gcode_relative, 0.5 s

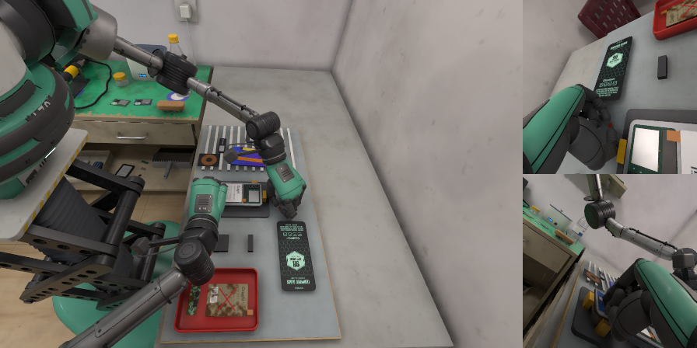R 361 27 47, 0 65 -76, 1 76 65, 0, tips 21 44 80, 17 51 125, 6 44 74, -10 40 66, -22 39 60. L 547 3 10, 3 -5 -100, -58 81 -6, 5, tips 18 -32 106, 18 -61 108, 6 -43 74, -10 -40 67, -21 -39 60. Base. Camera 457 -335 538, 6 65 -75, 100 -2 6

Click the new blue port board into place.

T1 G91 G1 X10.8 Y0.2 Z22.8
T1 M100 (index) 1.0 -2.7 -0.1
T2 G91 G1 X0.0 Y0.0 Z0.0 A0.0 B0.0 C0.0 S5.2
